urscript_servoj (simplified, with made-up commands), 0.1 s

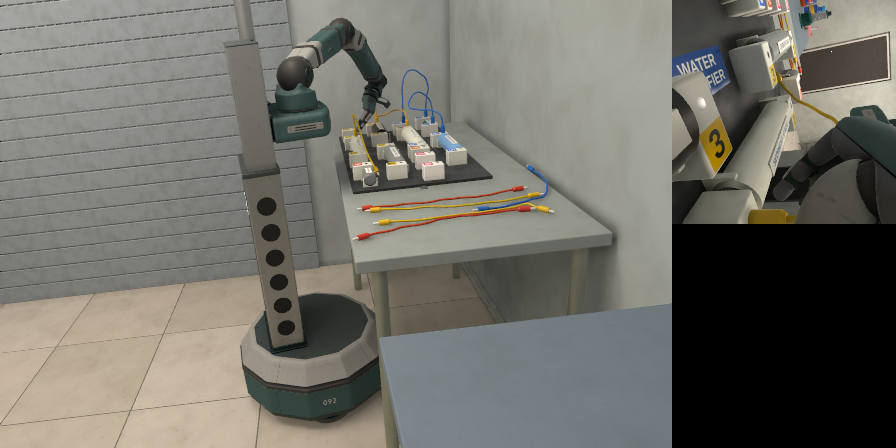R joints -49 67 67 104 137, 335 331 892, -59 -6 -80, -14 -97 17, 14, tips 14 26 124, 15 68 125, 6 43 74. Torso joints 686. Base. Camera -169 -1700 1371, 16 91 -39, 97 -22 -10
servoj([-0.8496, 1.1692, 1.1694, 1.8079, 2.3992])
rq_move(217)
set_thumb([0.014, 0.026, 0.124])
set_index([0.015, 0.068, 0.125])
set_middle([0.006, 0.043, 0.074])
set_torso([0.686])
set_base([0.000, 0.000, 0.0000])

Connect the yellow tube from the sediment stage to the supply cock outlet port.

servoj([-0.8551, 1.0909, 1.1493, 1.8390, 2.4000])
rq_move(218)
set_middle([0.006, 0.044, 0.074])
set_base([0.000, 0.000, 0.0001])
